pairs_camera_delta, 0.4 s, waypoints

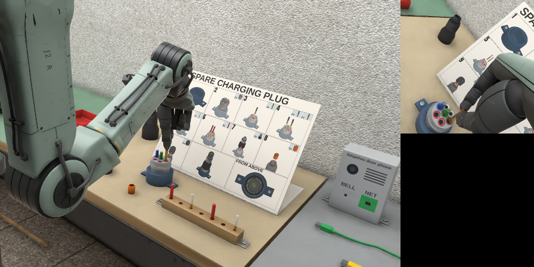R -84 19 981, -12 92 36, 18 -34 92, 0, tips 19 45 148, 22 67 150, 8 54 76, -13 52 68. Camera 504, 12 -93 -36

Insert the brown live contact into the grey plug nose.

position x=-1 y=+10 z=+3 rotation rx=+0.1 ry=+0.0 rz=+0.0 thumb thumb_x=+1 thumb_y=+9 thumb_z=-3 index index_x=+2 index_y=-10 index_z=-4 middle middle_x=+0 middle_y=-1 middle_z=+1 ring ring_x=+0 ring_y=-1 ring_z=+0
